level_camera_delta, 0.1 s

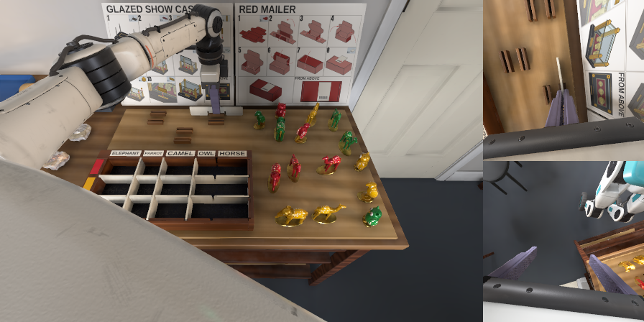R 456 273 -16, 0 100 0, -89 0 46, 128. L -82 482 582, 0 100 0, 0 0 100, 3. Base. Head 27 53. Camera 519, 0 79 61, 100 0 0

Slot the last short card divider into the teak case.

L500485500500500500497 B500500500
